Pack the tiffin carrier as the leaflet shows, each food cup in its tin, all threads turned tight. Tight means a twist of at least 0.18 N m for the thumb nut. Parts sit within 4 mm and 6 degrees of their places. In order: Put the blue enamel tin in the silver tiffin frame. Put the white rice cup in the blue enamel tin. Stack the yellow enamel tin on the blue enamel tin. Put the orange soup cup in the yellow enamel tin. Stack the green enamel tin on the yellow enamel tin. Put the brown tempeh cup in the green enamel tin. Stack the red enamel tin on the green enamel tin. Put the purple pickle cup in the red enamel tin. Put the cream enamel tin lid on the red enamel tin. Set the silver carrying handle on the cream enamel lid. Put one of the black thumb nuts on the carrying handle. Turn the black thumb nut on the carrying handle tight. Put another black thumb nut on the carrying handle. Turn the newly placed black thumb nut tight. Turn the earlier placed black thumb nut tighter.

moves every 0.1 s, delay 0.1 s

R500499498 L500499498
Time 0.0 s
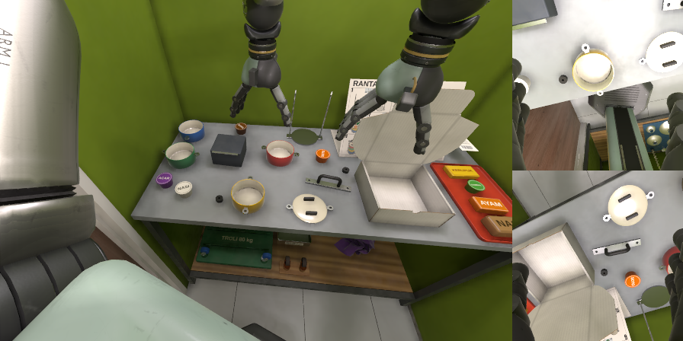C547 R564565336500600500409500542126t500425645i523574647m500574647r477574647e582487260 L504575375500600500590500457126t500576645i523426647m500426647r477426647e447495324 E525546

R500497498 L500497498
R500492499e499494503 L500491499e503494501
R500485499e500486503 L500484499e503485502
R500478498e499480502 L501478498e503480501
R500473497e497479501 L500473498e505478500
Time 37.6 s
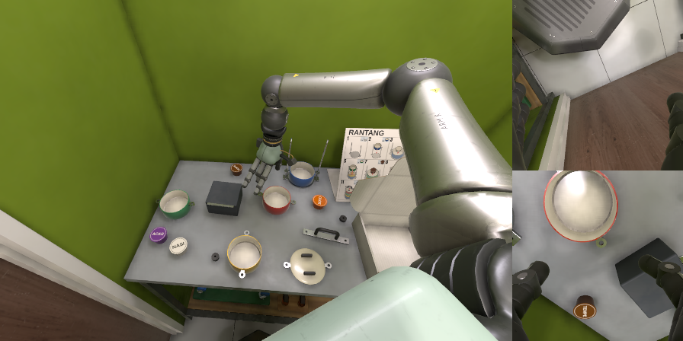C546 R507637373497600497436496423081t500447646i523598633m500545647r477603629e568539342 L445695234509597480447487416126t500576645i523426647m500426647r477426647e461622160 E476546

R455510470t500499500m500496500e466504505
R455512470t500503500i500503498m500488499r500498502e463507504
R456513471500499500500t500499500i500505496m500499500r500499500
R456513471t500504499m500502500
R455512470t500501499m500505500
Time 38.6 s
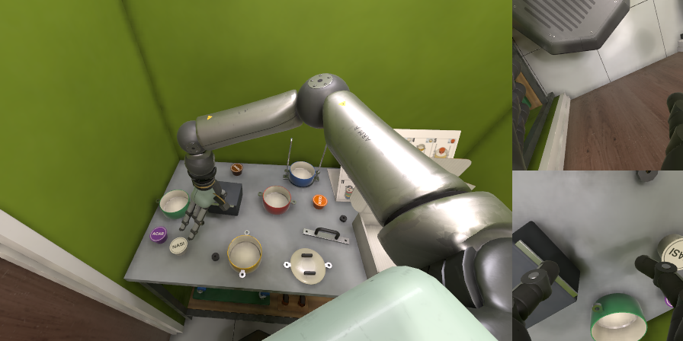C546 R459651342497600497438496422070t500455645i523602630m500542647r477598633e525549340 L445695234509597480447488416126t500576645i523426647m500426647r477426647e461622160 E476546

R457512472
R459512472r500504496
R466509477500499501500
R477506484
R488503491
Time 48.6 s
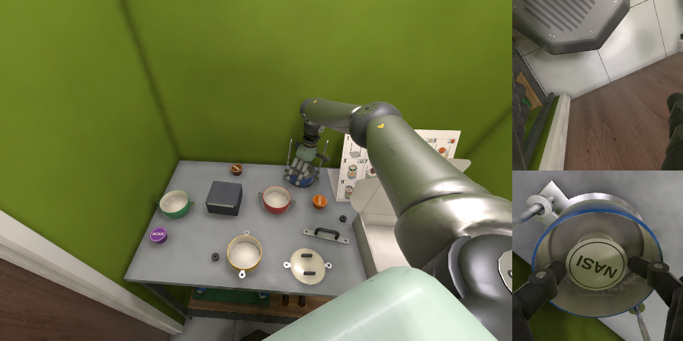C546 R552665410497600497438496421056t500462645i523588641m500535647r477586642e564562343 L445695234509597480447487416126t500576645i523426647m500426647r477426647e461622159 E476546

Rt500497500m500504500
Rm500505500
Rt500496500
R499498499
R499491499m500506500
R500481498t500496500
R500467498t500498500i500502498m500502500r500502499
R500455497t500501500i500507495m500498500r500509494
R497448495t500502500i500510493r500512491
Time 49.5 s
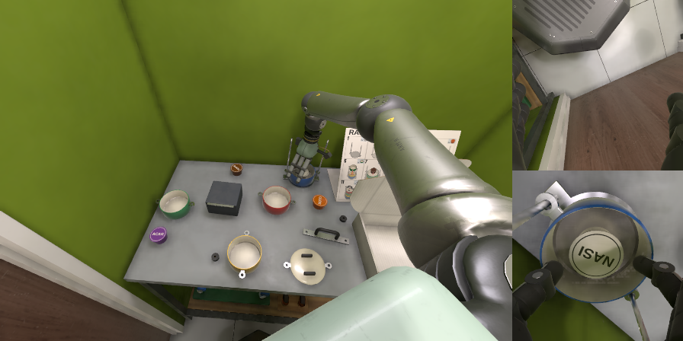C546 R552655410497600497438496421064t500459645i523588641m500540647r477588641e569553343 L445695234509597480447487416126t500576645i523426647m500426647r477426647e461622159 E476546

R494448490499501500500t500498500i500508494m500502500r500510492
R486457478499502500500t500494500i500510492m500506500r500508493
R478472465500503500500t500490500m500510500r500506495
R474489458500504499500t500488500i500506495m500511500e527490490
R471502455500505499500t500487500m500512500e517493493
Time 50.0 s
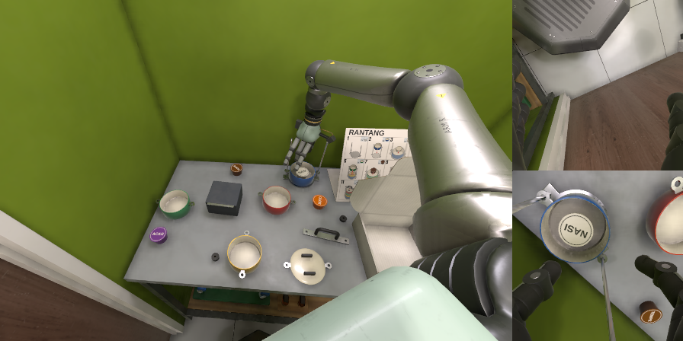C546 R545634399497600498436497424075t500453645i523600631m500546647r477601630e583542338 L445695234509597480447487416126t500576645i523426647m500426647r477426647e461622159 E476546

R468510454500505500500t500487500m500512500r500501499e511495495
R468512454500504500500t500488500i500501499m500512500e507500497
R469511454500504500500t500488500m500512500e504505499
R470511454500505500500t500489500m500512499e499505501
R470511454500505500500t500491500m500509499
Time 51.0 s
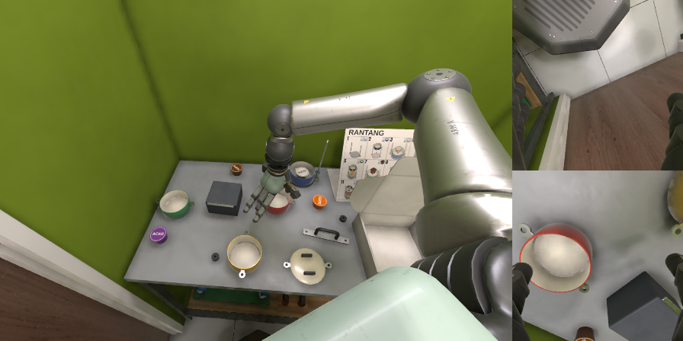C546 R512646351499600500424499436126t500428645i523601630m500571646r477603629e578546341 L445695234509597480447487416126t500576645i523426647m500426647r477426647e461622160 E476546

R470511455500505500500
R470511455500504500500
R471511457500504500500
R474509460500504500500
R481507470500503500500
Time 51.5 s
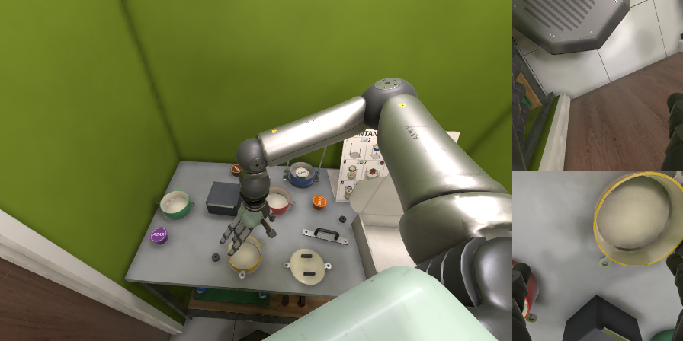C546 R496654327499600500418500442126t500427645i523601631m500571646r477603629e559552345 L445696234509597480447488416126t500576645i523426647m500426647r477426647e461622160 E476546

R488504480500502500500
R494501490
hold
hold
hold
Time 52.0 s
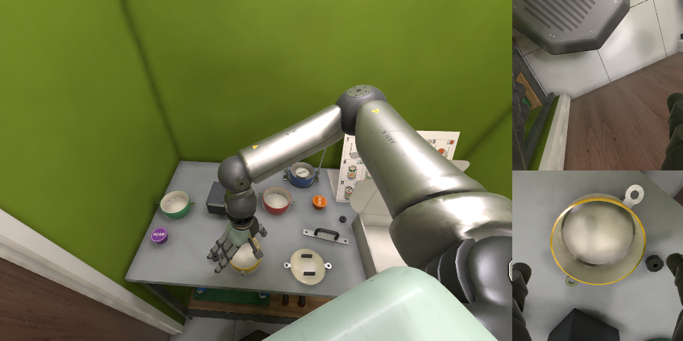C546 R492655320500600500417500444126t500427645i523601631m500571646r477603629e554554345 L445696234509597480447488416126t500576645i523426647m500426647r477426647e461622160 E476546

hold
R500500499
R501500500
R501500500
hold
hold
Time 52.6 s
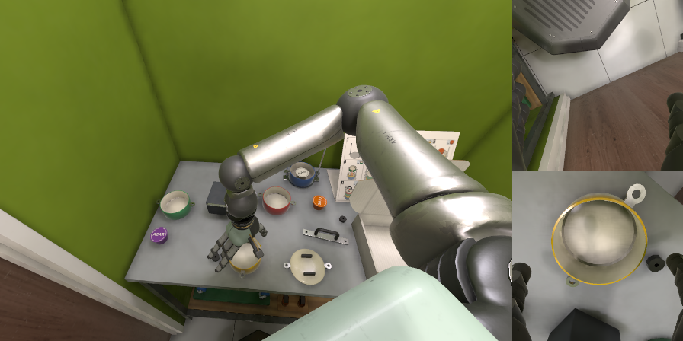C546 R492655320500600500417500444126t500427645i523601631m500571646r477603629e554554345 L445696234509597480447488416126t500576645i523426647m500426647r477426647e461622160 E476546

Ri500501499r500499501
Rt500499500i500495504m500501500r500492506
Rt500498500i500488509m500502500r500482513
Rt500498500i500481512m500502500r500475515
Rt500498500i500484509m500502500r500478512
Ri500491504
Ri500499500r500494503
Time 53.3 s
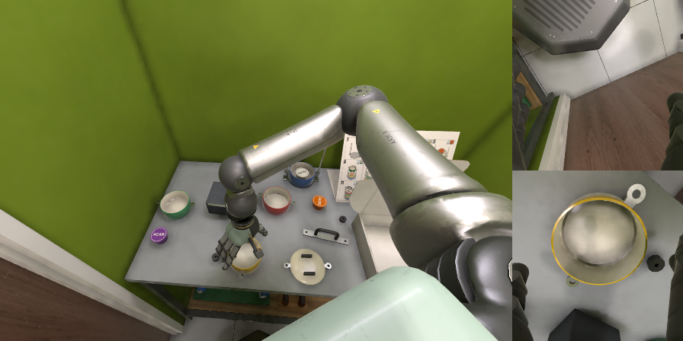C546 R492655320500600500417500444126t500424645i523576647m500574646r477576646e554554345 L445696234509597480447488416126t500576645i523426647m500426647r477426647e461622160 E476546

Ri500503498
Ri500504497
R500502499t500504500i500497498m500495500r500496500
R500507499t500502501i500499499m500498501r500499501
R500514499t500506502i500497499m500496501r500497501
R500521499t500501500i500500498m500498500r500498500
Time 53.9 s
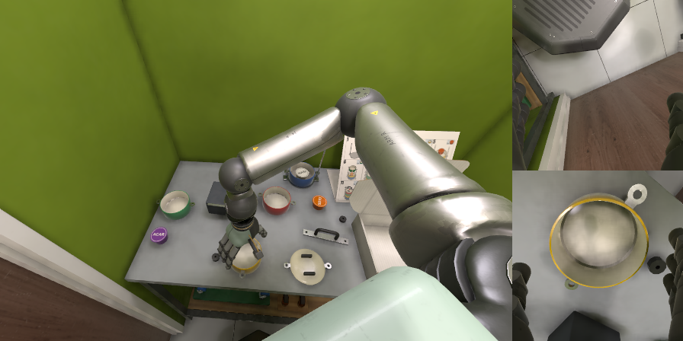C546 R492659320500600500417500445126t500427646i523571648m500572647r477573647e553557345 L445696234509597480447488416126t500576645i523426647m500426647r477426647e461622160 E476546

R500523499t500501500i500502499m500499500r500500499
R500523499t500506502i500499501m500497501r500498501
R500519499t500500499i500499499m500499500r500500499
R500514499t500501500i500498500r500499500
R501508499t500506502i500497501m500497501r500496501
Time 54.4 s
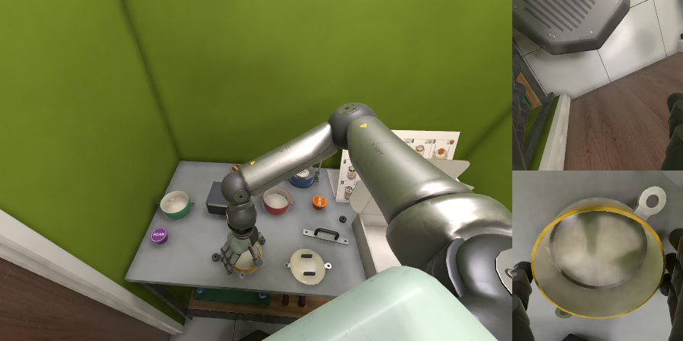C546 R491670320500600500417500445120t500430646i523569647m500568647r477570647e552564344 L445696234509597480447488416126t500576645i523426647m500426647r477426647e461622160 E476546

Rt500499498i500500499m500501499r500499499
Rt500501500i500499500m500499500r500499500
Rt500504500i500498500m500498500r500498500
Rt500499498i500500499m500499499r500499499
Rt500503498i500496499m500496499r500496499
Rt500504498i500494499m500493499r500493499
Rt500508500i500491500m500491500r500491500
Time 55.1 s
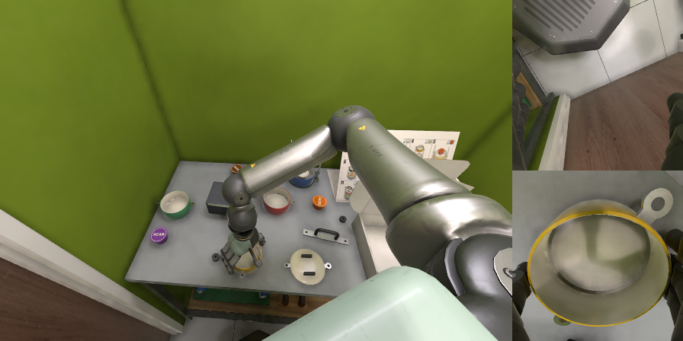C546 R492671320500600500417500444111t500435645i523564647m500563646r477563647e552564344 L445696234509597480447488416126t500576645i523426647m500426647r477426647e461622160 E476546

R500500499t500508500i500495500m500501500r500495500
Rt500497500i500495500r500495500
Rt500499501i500499500m500496501r500499500
Rt500505502i500497501m500492501r500495501
Rt500514502i500496501m500489501r500494501
Rt500517502i500493501r500493501
Rt500516502i500492501m500489501r500492501
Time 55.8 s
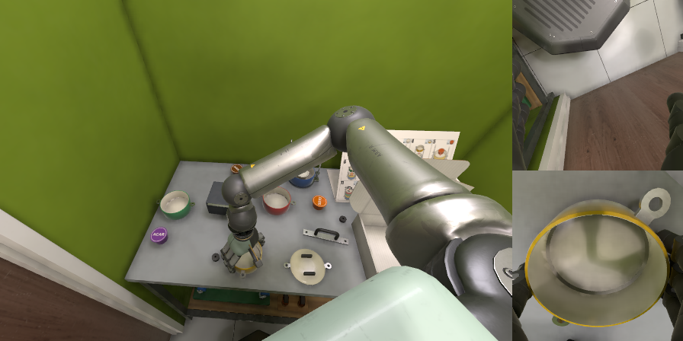C546 R492671320500600500417500444107t500438645i523558647m500562646r477558647e552565344 L445696234509597480447488416126t500576645i523426647m500426647r477426647e461622160 E476546

Rr500491501
Rm500488502
hold
R500498499
R500491499
R501483501500499500500
R508476510500494500500e512480502
R515472521500489500500e521476501
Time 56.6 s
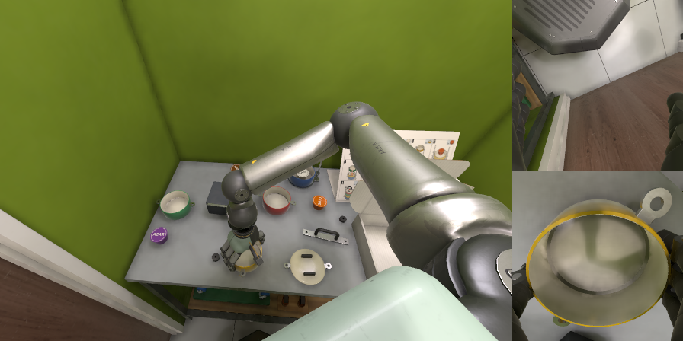C546 R493665322500600500419499441107t500438645i523558647m500562646r477558647e555560345 L445696234510597480447488416126t500576645i523426647m500426647r477426647e461622160 E476546

R521472529500485500500e528476499
R524473534500483500500e533475497
R526474536500482500500
R525474535500482499500
R525473536500482499500
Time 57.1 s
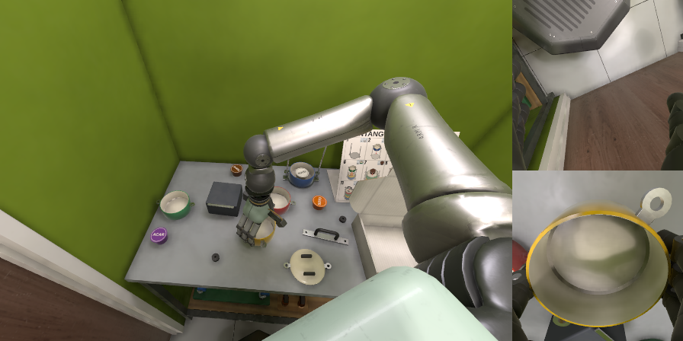C546 R505651340500600499441499419107t500438645i523558647m500562646r477558647e572548343 L445696234509597480447488416126t500576645i523426647m500426647r477426647e461622160 E476546

R525474535500482500500
R525474535500482500500
R525473535501481500500
R524473535501481500500
R524474535500482499500e509479493
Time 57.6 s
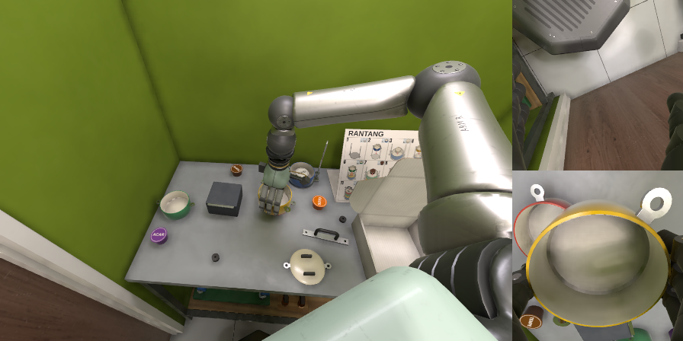C546 R519637360499600499472499404107t500438645i523558647m500562646r477558647e584540338 L445696234509597480447487416126t500576645i523426647m500426647r477426647e461622160 E476546

R524473535500482499500e505474493
R524472535501482500500e503479494
R524474535501482500500
R524474535501481500500
R524474534501481500500
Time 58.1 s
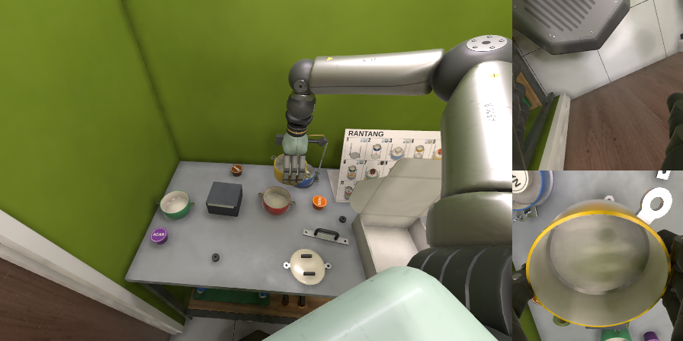C546 R532623380499600499506499400107t500438645i523558647m500562646r477558647e587530335 L445696234509597480447487416126t500576645i523426647m500426647r477426647e461622160 E476546

R524473535501482499500
R524473535500482499500
R524473535500482500500
R523477532501482500500
R521482529501482499500e476491505
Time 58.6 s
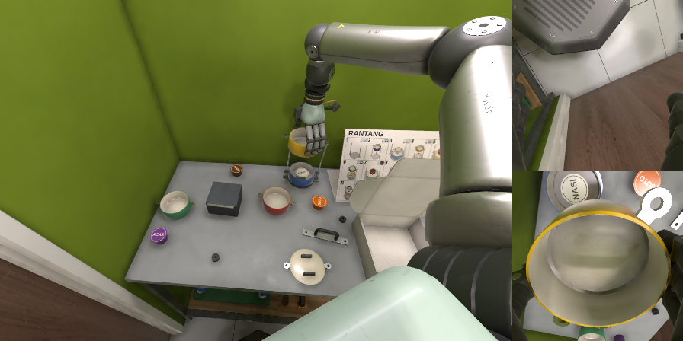C546 R546610399499600499539500408107t500438645i523558647m500562646r477558647e580525335 L445696234509597480447487416126t500576645i523426647m500426647r477426647e461622160 E476546

R517492525501485499500
R513503521501488500500
R510521514501493500500
R506532508
R503529502
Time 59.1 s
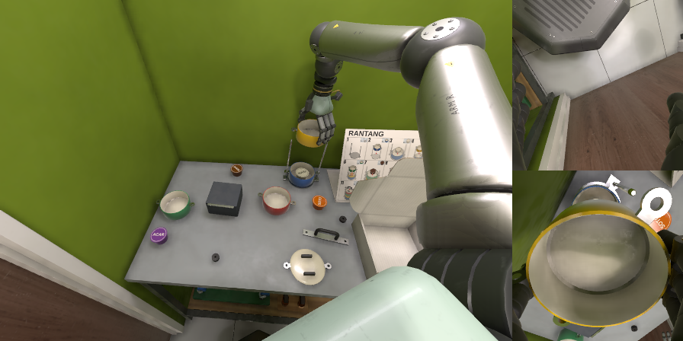C546 R553616410499600500555500417107t500438645i523558647m500562646r477558647e573529339 L445696234509597480447487416126t500576645i523426647m500426647r477426647e461622160 E476546

R500519499500500500500
R499508498
hold
hold
hold
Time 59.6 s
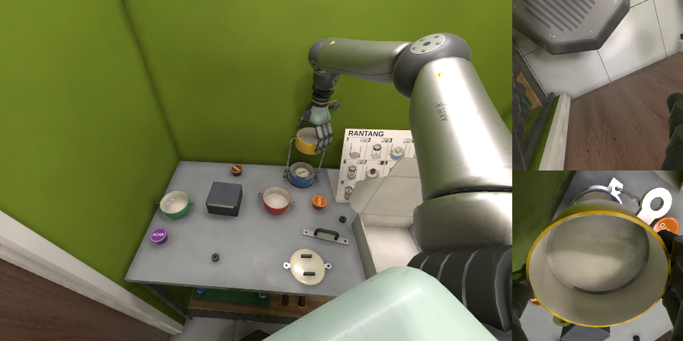C546 R553622410499600500555500417107t500438645i523558647m500562646r477558647e573532340 L445696234509597480447487416126t500576645i523426647m500426647r477426647e461622160 E476546

hold
hold
R499498497
hold
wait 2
R498498499500500499500
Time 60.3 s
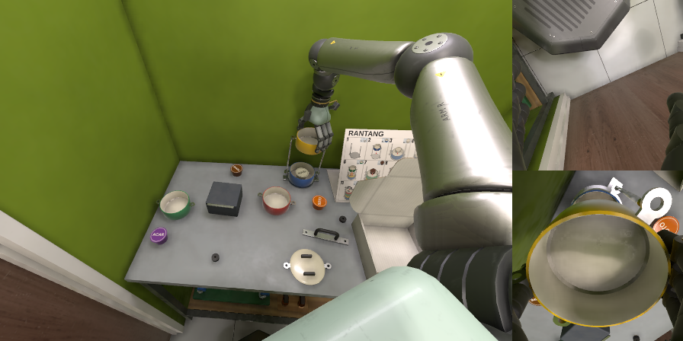C546 R553622410499600500555500417107t500438645i523558647m500562646r477558647e573531340 L445696234509597480447487416126t500576645i523426647m500426647r477426647e461622160 E476546

R496499499
hold
hold
hold
R500498499
R499499499
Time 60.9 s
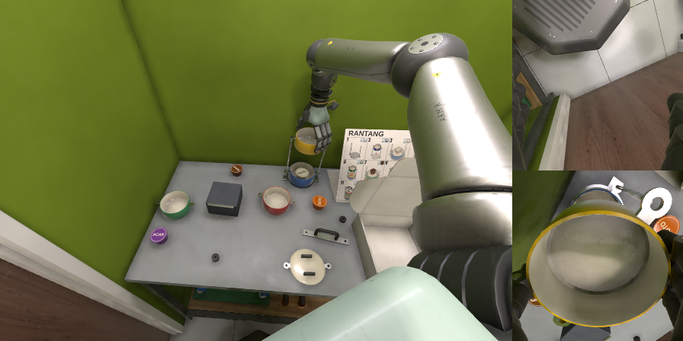C546 R552622410500600499555499417107t500438645i523558647m500562646r477558647e572532340 L445696234509597480447487416126t500576645i523426647m500426647r477426647e461622160 E476546

R499502499
R499504499
R500505499
R500505498
R500503498
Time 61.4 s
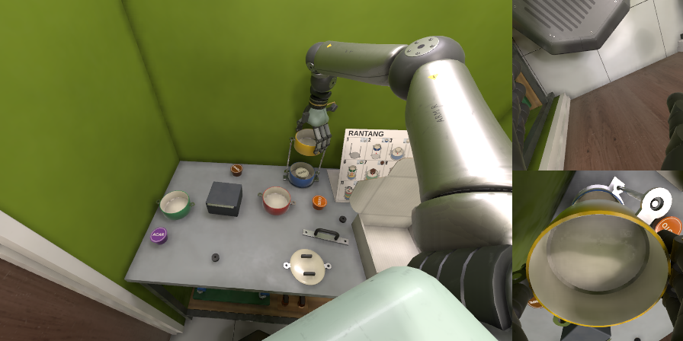C546 R552625410500600499555499417107t500438645i523558647m500562646r477558647e572533340 L445696234509597480447487416126t500576645i523426647m500426647r477426647e461622159 E476546

Rt500514502m500487502
R499498498
hold
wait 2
R500507498
R500516498
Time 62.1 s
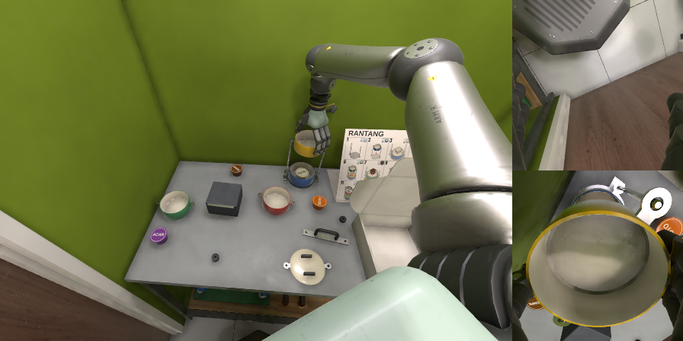C546 R552626410500600500555500417106t500438645i523558647m500562647r477558647e572534341 L445696234509597480447487416126t500576645i523426647m500426647r477426647e461622160 E476546

R500528498500499500500
R499536499e496528505
R500541499500500500500e495533505
R500540499e494532504
R499536499
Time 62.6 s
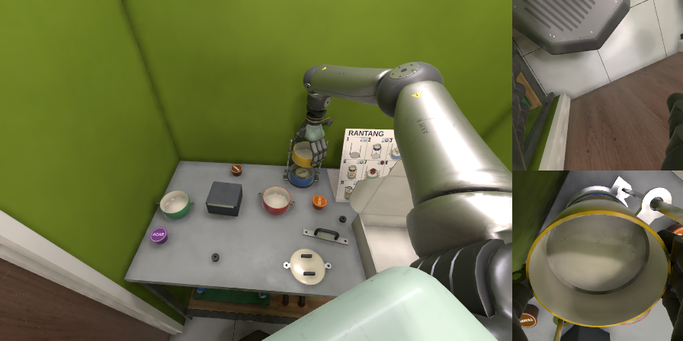C546 R552644410500600499556499417106t500438645i523558647m500562647r477558647e570548343 L445696234509597480447487416126t500576645i523426647m500426647r477426647e461622159 E476546

R500530498
R499520498
R500513498
R500505499
R500500498
